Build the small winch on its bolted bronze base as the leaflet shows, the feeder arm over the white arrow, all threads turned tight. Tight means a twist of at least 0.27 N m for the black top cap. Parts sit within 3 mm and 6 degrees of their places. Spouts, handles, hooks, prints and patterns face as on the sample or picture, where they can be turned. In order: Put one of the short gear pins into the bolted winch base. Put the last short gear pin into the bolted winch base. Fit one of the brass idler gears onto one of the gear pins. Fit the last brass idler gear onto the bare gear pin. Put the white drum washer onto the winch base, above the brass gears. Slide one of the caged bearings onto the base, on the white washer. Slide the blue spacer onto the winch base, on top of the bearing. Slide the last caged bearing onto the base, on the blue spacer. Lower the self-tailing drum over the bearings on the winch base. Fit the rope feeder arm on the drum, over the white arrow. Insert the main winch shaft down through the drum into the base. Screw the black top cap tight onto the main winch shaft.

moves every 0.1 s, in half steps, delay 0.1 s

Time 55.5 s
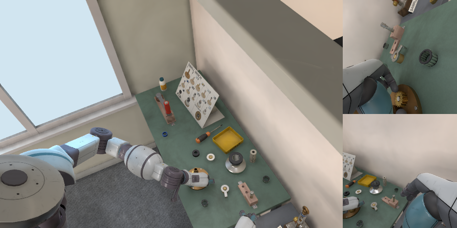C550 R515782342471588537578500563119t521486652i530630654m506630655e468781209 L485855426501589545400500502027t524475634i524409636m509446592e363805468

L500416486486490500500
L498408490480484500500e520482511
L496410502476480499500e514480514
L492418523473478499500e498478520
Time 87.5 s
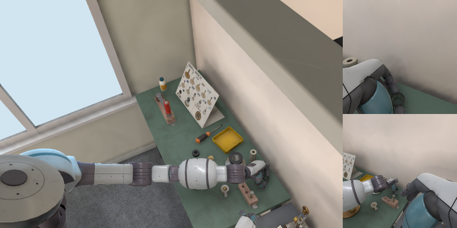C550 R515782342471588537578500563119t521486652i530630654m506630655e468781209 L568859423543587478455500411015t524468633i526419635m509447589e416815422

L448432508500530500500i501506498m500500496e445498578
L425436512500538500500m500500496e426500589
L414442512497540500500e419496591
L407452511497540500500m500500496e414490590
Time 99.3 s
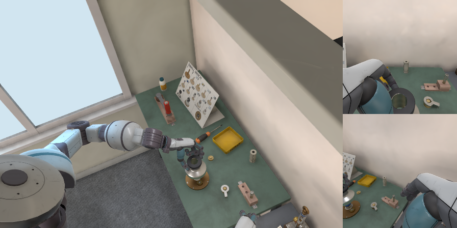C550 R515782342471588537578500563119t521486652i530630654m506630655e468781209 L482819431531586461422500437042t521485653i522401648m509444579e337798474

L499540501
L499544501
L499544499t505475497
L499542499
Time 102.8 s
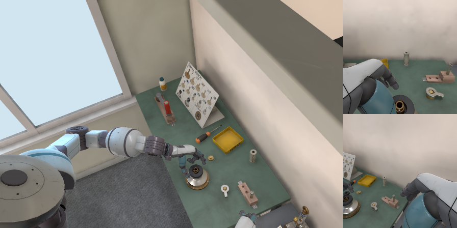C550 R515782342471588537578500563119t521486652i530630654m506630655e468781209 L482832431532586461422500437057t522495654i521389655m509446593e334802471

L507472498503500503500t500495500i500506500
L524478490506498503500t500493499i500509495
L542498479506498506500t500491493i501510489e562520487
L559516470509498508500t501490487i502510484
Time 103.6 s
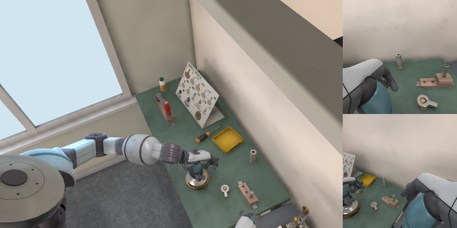C550 R515782342471588537578500563119t521486652i530630654m506630655e468781209 L502836422524593471424500436031t524478636i524406638m509446593e362812461

L563548460511498508500e580522457
L557552463510498507500t500500499
L547554471510498507500t500500499
L531548480506498506500
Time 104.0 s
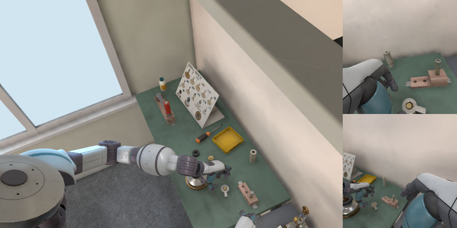C550 R515782342471588537578500563119t521486652i530630654m506630655e468781209 L514847414519596478424500435029t524476633i525407635m509446593e377817452

L515536487503498503500
L504520496
L500506500501500499500
hold
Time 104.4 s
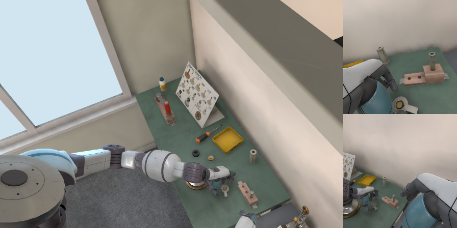C550 R515782342471588537578500563119t521486652i530630654m506630655e468781209 L516852413518596480425500434029t525476633i525407635m509446593e379818449

hold
L503516497
L506528497
L504532496
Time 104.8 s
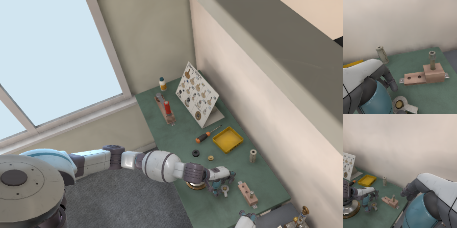C550 R515782342471588537578500563119t521486652i530630654m506630655e468781209 L516856412518596480425500434029t525476633i525407635m509446593e379819448

L503522500e500500500
L500512500
L500502500
hold
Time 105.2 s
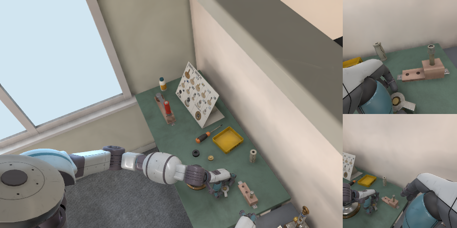C550 R515782342471588537578500563119t521486652i530630654m506630655e468781209 L517859412518596480425500434029t525476633i525407635m509446593e379819448

hold
Lt500499500i500502500
Lt500496500i501505500
hold
Lt500495500i501505500
Li500505500
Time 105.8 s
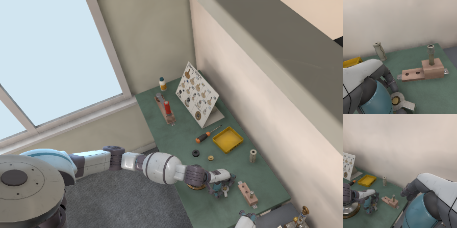C550 R515782342471588537578500563119t521486652i530630654m506630655e468781209 L517859412518596480425500434023t525473633i525412635m509446593e379819448

Li500505500
Lt500501500i500501499
Lt500499499i500502498m500500498
Lt500496499i501504498m500501496
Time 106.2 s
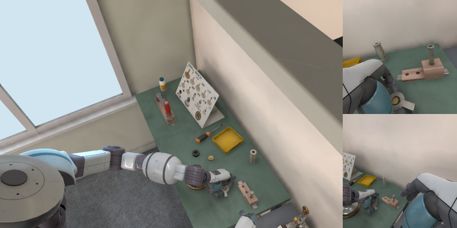C550 R515782342471588537578500563119t521486652i530630654m506630655e468781209 L517858412518596480425500434022t524472633i525414635m509446593e379819448

hold
L500496500t500495499i501505499m500500496
L500478500500504500500t500495499i500506499m500500496
L499456501500508500500m500500496
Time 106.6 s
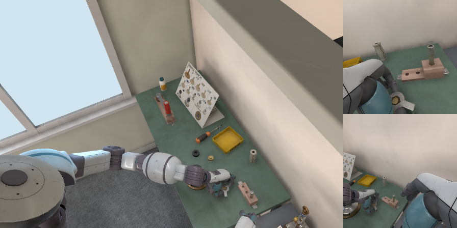C550 R515782342471588537578500563119t521486652i530630654m506630655e468781209 L517858412518596480425500434019t524470633i526415635m509446588e379819448

L494440503500518500500m500500496
L492434503499530501500i501506498m500500496
L486432506499536501500e494452555
L480432509500536500500m500500496e487448560
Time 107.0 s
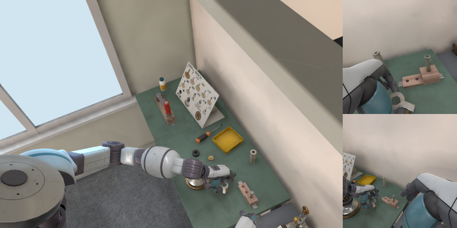C550 R515782342471588537578500563119t521486652i530630654m506630655e468781209 L515845413514596478415500447019t524470633i525415635m509446583e379812457

L473436513499538499500
L469440518499538501500
L468442525499538501500m500498499
L465448530497538500500
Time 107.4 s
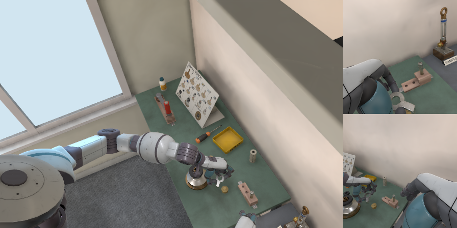C550 R515782342471588537578500563119t521486652i530630654m506630655e468781209 L509832415508597476404501472019t524470633i525415635m509446579e374801469

L463454536497538500500
L460462542499538501500
L456478543499538501500
L449496539497538500500
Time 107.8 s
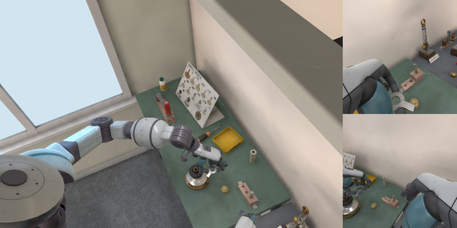C550 R515782342471588537578500563119t521486652i530630654m506630655e468781209 L500823423501597475400501500020t524470633i525415635m509444579e367790478

L444514530497538500500
L442526522499536501500
L447536515499536501500
L455542509499534501500
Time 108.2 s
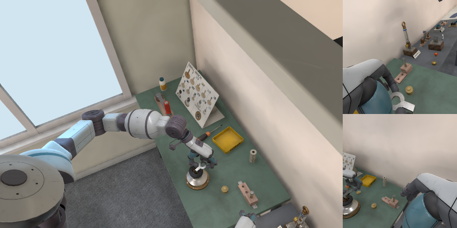C550 R515782342471588537578500563119t521486652i530630654m506630655e468781209 L488827429494597475404501527020t524470633i525415635m509444579e357786482

L468542505499526501500
L483534503499518501500
L493520502
hold
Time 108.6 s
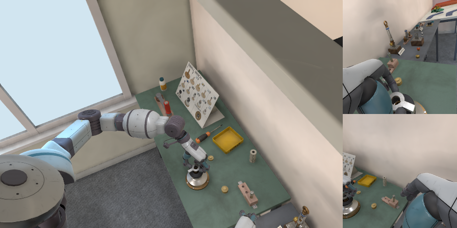C550 R515782342471588537578500563119t521486652i530630654m506630655e468781209 L482835430490597476410501543020t524470633i525415635m509444579e355787482

hold
hold
L499500499493498504500
L500498500486496509500
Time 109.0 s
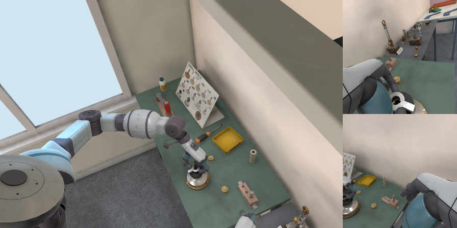C550 R515782342471588537578500563119t521486652i530630654m506630655e468781209 L482835430489596476410501543020t524470633i525415635m509444579e356787482

L501498501485496510500
L501498501486496509500
L500500500490498504500
hold
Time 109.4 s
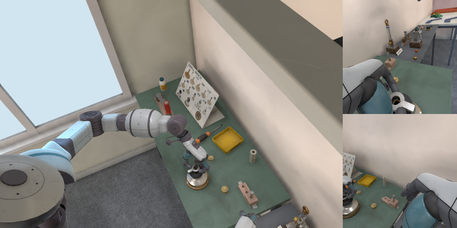C550 R515782342471588537578500563119t521486652i530630654m506630655e468781209 L482835430484592465409499540020t524470633i525415635m509444579e357788481

hold
hold
L499504499
L497508500
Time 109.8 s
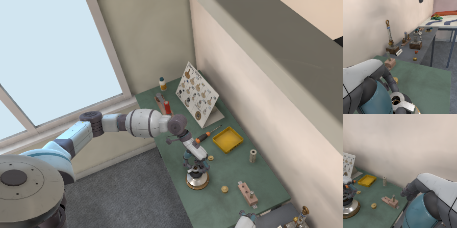C550 R515782342471588537578500563119t521486652i530630654m506630655e468781209 L482835430484592464409500540020t524470633i525415635m509444579e357789481

L499514501
L500516500e499500501
L500512500
hold
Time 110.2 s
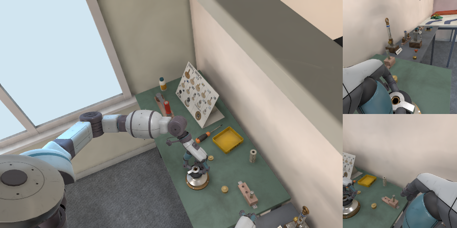C550 R515782342471588537578500563119t521486652i530630654m506630655e468781209 L482838430484592464409499541020t524470633i525415635m509444579e356789481

hold
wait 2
Lt500498499i500503499
Lt499500500i500501500
Lt500501500i500499500
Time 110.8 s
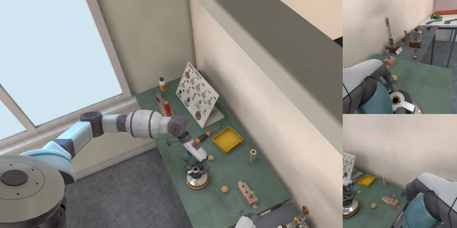C550 R515782342471588537578500563119t521486652i530630654m506630655e468781209 L481838430484592464409499541020t524470633i525415635m509444579e356789481

hold
Lt500501500i500499500
Lt500502500i500499500
Lt500506500i499495500m500500501
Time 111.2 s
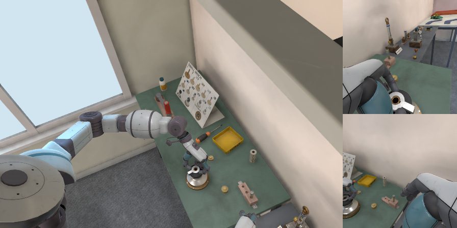C550 R515782342471588537578500563119t521486652i530630654m506630655e468781209 L481838430484592464409500540022t524471634i525413635m509444579e356789481

Lt500507501i499493500m500501506
Lt500504500i499493500m500502509
Lt500500499i499495500m500502509
Lm500500507
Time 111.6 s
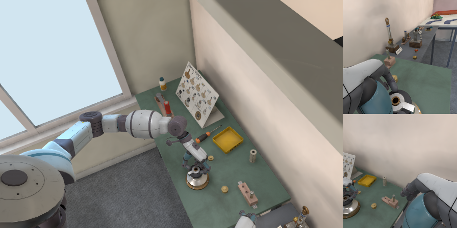C550 R515782342471588537578500563119t521486652i530630654m506630655e468781209 L481838430484592464409500540031t524478634i524406635m509446586e356789481

L500500500m500500505
hold
Li500501500
L503486500500496500500
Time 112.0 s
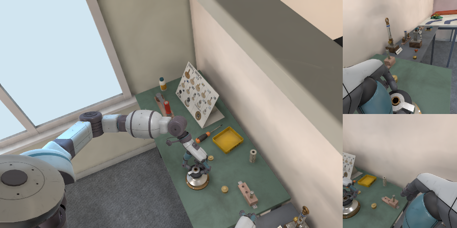C550 R515782342471588537578500563119t521486652i530630654m506630655e468781209 L481838430484592464409500540030t524476633i524405635m509446592e356789481

L509462503497490500500
L527444498497484500500i500502500
L555444486497476500500
L579456473496470502500
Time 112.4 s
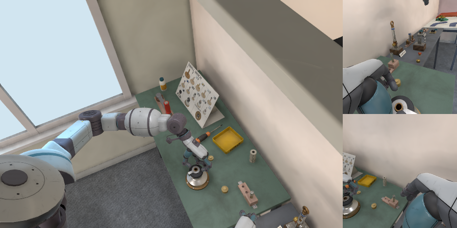C550 R515782342471588537578500563119t521486652i530630654m506630655e468781209 L486830429487591462405500532029t524476633i524407635m509446592e359787481

L593472464496466502500
L598486458497464500500
L598494455497464500500
L598498455497464497500
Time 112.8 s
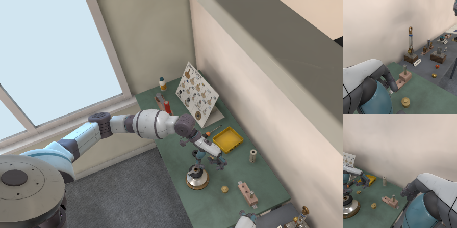C550 R515782342471588537578500563119t521486652i530630654m506630655e468781209 L506824421496590456400499508029t524476633i524408635m509446592e375792476

L598504453497466497500
L597510451497466497500
L596516448497464497500
L592526450497464497500
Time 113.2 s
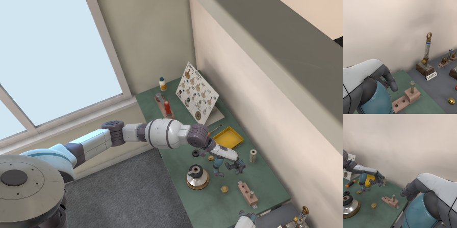C550 R515782342471588537578500563119t521486652i530630654m506630655e468781209 L527825411507588453402499483029t524476633i524408635m509446592e391799464

L584538450500464497500
L564548456500470497500
L539548465500482497500e524528454
L517536480
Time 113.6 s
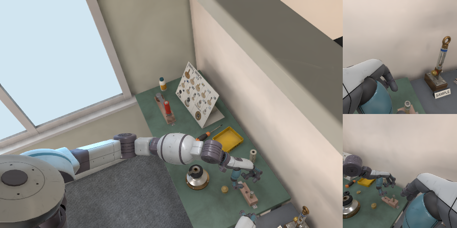C550 R515782342471588537578500563119t521486652i530630654m506630655e468781209 L543832402518587454408499461029t524476633i524408635m509446592e401806451

L505518491501496499500
hold
hold
hold
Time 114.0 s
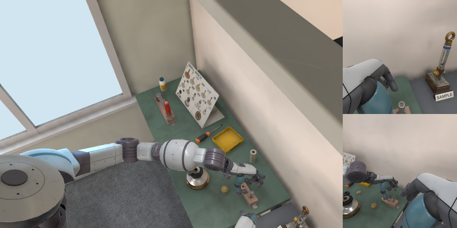C550 R515782342471588537578500563119t521486652i530630654m506630655e468781209 L545836400520587455409500459029t524476633i524408635m509446592e401807450

L503508497t500497500i500503500
L504516496t501495500i501505500
L504520493
L504518493t500496500i500505500
